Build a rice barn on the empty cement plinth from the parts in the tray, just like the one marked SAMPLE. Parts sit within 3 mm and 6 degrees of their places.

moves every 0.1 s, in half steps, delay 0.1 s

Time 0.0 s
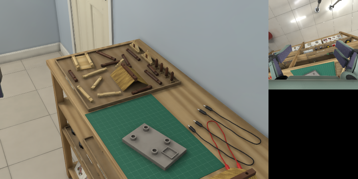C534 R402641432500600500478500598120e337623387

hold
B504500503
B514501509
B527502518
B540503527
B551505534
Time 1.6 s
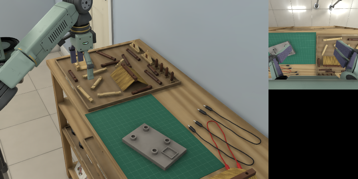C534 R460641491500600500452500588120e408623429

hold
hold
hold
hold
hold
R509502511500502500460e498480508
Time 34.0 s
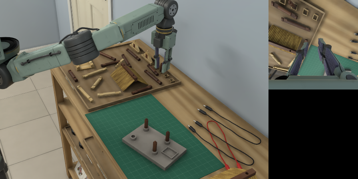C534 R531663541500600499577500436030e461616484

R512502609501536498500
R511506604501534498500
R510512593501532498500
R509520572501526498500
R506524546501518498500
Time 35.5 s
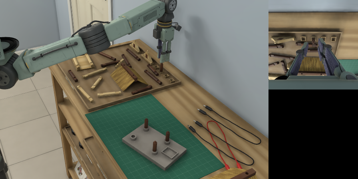C534 R535672572500600500548500412030e467623514

R500552500
R500538500
R500524500
R500512500
R500506500
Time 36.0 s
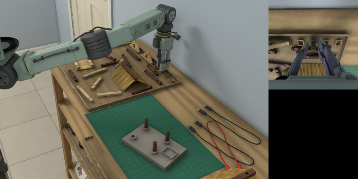C534 R535682572500600500548500412030e469627511

hold
hold
R501500498500500500470
hold
R500500500
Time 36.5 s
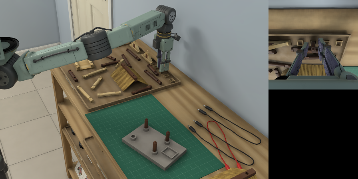C534 R535683572500600500548500412027e469627511

hold
hold
hold
hold
hold
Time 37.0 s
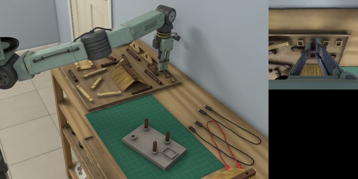C534 R535683572500600500548500412010e469627511

hold
hold
R500486500
R499470496
R493460475
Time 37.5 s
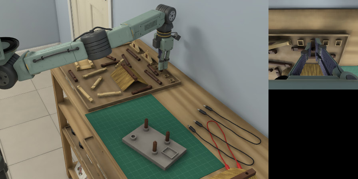C534 R535681572500600500548500412010e469627511

R485460447
R478466417
R473472401
R471482394e476492396
R469484387e471496394
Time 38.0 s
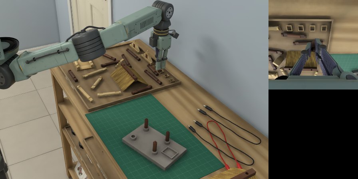C534 R530672554501600500548500412010e465620495

R469488387e463496400
R469488392e465510407
R469490392e461516410
R470490390
R469490387
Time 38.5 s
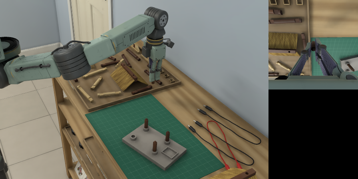C534 R522669525501600500548500412010e455620468

R471490388
R471490388
R470488390
R468488389
R469492392
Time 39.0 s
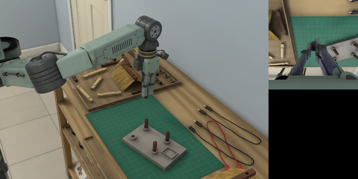C534 R514666495501600500548500412010e440620449

R471496388
R470500390
R470506396
R473516401
R480530424
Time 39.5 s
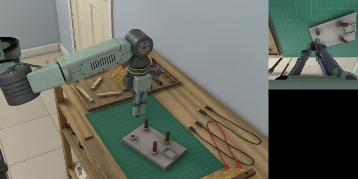C534 R505666466500600500548500412010e424622436

R485540447
R491536474
R499526491
R501514498
hold
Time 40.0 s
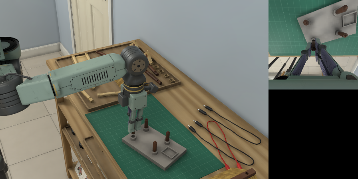C534 R503674456500600500548500412010e417627431

hold
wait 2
R500506500
R500514500
R500518500498500499500
R500516500
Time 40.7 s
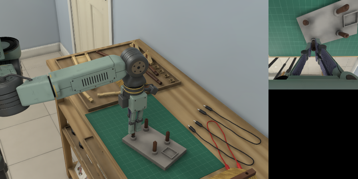C534 R503676456500600500548500412010e417627431

R500516500
R502518501
R502514501
R500508500
R500504500
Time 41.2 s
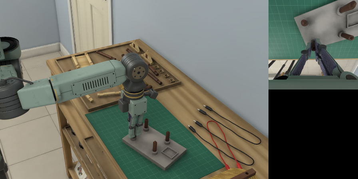C534 R503680456500600499548499412010e417629430

hold
hold
R500502500500500500520
hold
hold
hold
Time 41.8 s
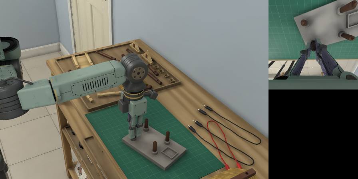C534 R503680456500600499548499412016e417629430

hold
hold
R500492500
R500478500
R499460502
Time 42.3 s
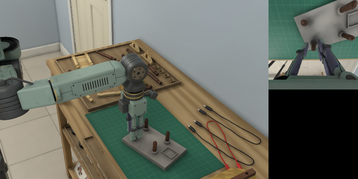C534 R503680456500600499548499412030e417629430

R500444506
R498444527500504500508
R493456554500512500500
R488472582500518500500
R487482601500522500500
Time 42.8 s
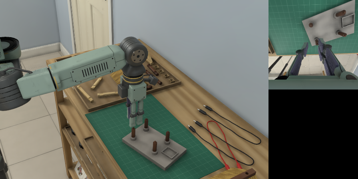C534 R502667462501600499545499410034e418623433

R485490613502524501500e533492521
R485496613502524501500e542508520
R486500611502524501500e542498526
R486498615502524501500e544488533
R486498617500526500500e556502537
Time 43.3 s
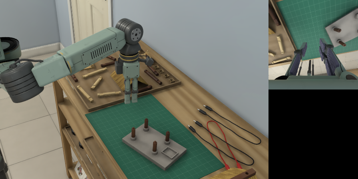C534 R499665491501600499524499403038e426620439

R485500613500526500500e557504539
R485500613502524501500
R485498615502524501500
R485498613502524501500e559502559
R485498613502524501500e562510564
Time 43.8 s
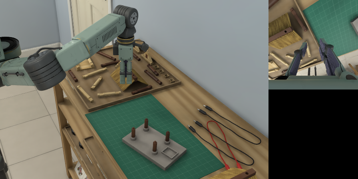C534 R495664522500600499502499400038e440617451

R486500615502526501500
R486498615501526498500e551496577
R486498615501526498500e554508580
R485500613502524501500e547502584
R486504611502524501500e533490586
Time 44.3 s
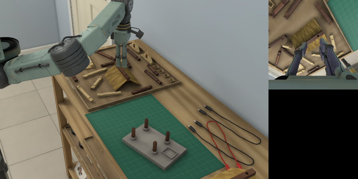C534 R491664552500600499478499402038e455618471

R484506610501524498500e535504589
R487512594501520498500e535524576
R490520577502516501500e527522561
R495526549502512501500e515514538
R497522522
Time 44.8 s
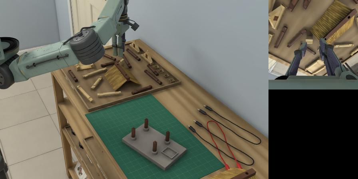C534 R487667579499600499460499409038e464620493

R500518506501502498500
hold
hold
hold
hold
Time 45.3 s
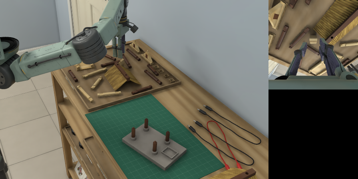C534 R487670581500600500457500410038e465621495

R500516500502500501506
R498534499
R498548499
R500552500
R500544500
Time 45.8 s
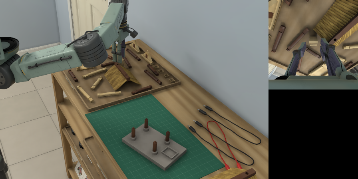C534 R487678581500600500457500410044e466623494

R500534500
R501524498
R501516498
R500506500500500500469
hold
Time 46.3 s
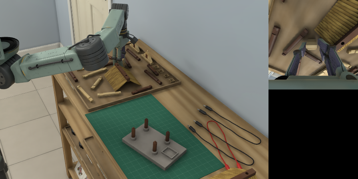C534 R487684581500600500457500410042e467627493

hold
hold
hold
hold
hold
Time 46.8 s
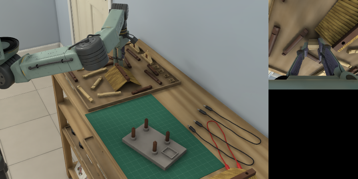C534 R487684582500600500457500410027e467627493

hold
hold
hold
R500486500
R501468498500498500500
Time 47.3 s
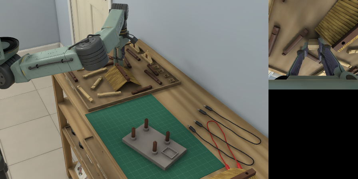C534 R487684581500600500457500410027e467627493

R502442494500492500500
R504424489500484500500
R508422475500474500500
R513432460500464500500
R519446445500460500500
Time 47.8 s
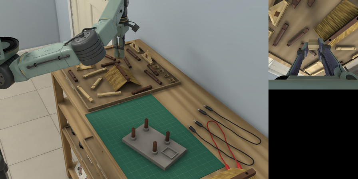C534 R488667578500600500471500404027e465621492

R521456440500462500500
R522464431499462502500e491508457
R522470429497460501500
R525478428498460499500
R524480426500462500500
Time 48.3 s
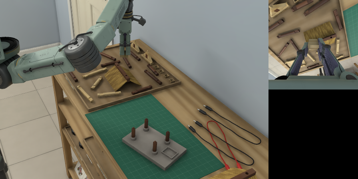C534 R494656560500600500508500400027e462621481

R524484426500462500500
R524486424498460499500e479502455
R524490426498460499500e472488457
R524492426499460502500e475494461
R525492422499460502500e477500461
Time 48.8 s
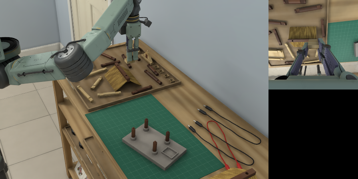C534 R500653540500600500543500410027e456622469

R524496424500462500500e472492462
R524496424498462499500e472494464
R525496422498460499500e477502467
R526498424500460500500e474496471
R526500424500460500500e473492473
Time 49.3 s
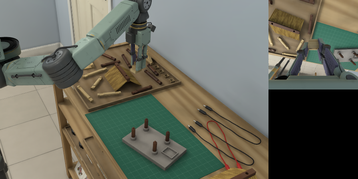C534 R507651520499600500572501431027e450621459

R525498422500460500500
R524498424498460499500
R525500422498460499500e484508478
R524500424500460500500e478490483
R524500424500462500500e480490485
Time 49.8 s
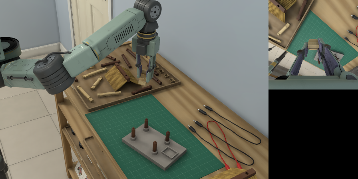C534 R513651499499600500592501462027e444622452

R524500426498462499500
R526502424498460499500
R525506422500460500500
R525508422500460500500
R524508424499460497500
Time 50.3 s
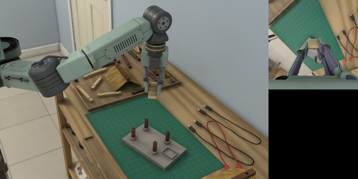C534 R520652478499600500600501497027e442623449

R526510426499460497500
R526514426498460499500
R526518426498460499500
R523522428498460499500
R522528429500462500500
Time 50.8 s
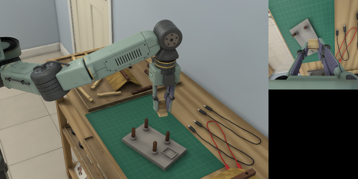C534 R527656458500600500594500533027e443626448

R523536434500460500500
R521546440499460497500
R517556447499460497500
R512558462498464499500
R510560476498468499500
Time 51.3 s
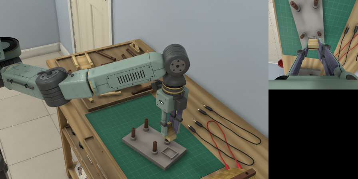C534 R532667442500600500577500564027e445631449

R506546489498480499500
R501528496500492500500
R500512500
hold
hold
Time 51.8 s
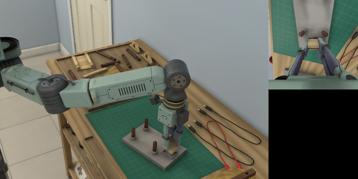C534 R533676440500600499568501573027e445636447

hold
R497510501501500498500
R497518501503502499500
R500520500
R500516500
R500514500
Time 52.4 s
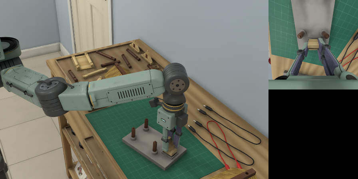C534 R532679440500600500569499573027e444638446

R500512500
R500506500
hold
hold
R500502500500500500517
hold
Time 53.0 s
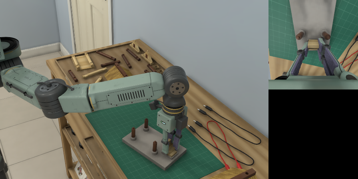C534 R532681440501600500569499573027e444639445

hold
hold
hold
hold
R500492500
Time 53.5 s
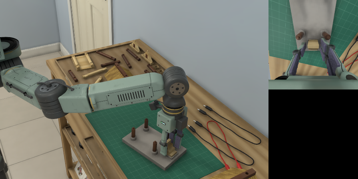C534 R532681440501600500569499573044e444639445

R500480500
R499462502
R497444501
R491440516500500500540
R478454537500502500540e480470491
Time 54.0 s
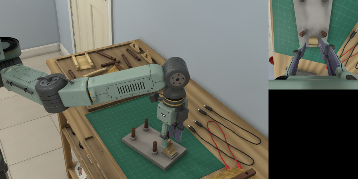C534 R532672440501600500569499573044e445635447

R464472562500504500540e462472475
R450486578500508500540e456482467
R443492593500508500540e459490470
R443500593501508503500e467498477
R443504593501508503500e476496484
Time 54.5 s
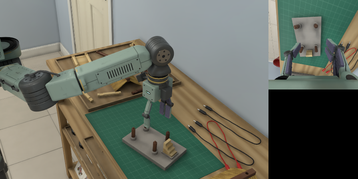C534 R520666460502600499572499569080e436630441

R443504595501508503500
R443504595502508501500
R443504593502508501500
R443504595503508503500
R443504595503508503500
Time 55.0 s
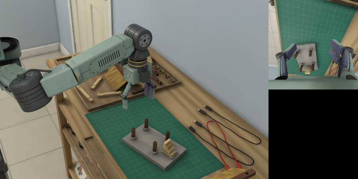C534 R505667484501600499577500564098e430628438

R444504598502508501500
R444504596502508501500
R442504597501508503500
R443504595501508503500
R442502597502508501500e529492526
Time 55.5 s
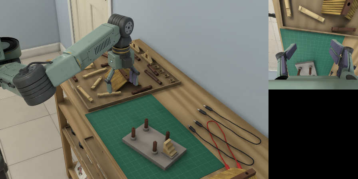C534 R490668510501600499582500558098e433624441

R442502597502508501500e534492532
R443504595502508501500
R445504594502508501500
R445504594502508501500
R442504597502508501500e546486559
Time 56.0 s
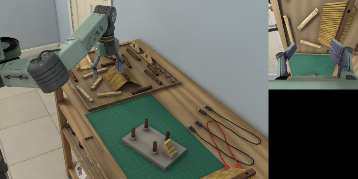C534 R475669535501600500586499551098e441620450

R443504593501508503500e556508562
R443502593501508503500e559514571
R445504594502508501500e552504580
R445504594502508501500e552508588
R443504595502508501500e546504592
